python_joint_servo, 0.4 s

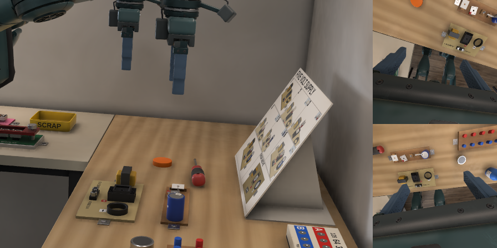R joints 121 35 -105 82 -66 97 -134, 501 -192 1122, 0 0 -100, 0 -100 0, 110. L joints 113 33 -89 104 -68 98 -107, 402 105 1105, 0 0 -100, 0 -100 0, 110. Torso joints 381. Base. Camera 425 -1329 1346, 8 96 -26, 99 -7 7
right.servo_j([2.103, 0.612, -1.828, 1.438, -1.152, 1.688, -2.347])
right.gripper.move(0.110)
left.servo_j([1.977, 0.580, -1.558, 1.821, -1.179, 1.711, -1.870])
left.gripper.move(0.110)
torso.move(0.381)
base.move(0.000, 0.000, 0.000)

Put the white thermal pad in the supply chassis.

right.servo_j([2.100, 0.609, -1.829, 1.437, -1.153, 1.685, -2.345])
right.gripper.move(0.106)
left.servo_j([1.977, 0.580, -1.558, 1.820, -1.180, 1.711, -1.870])
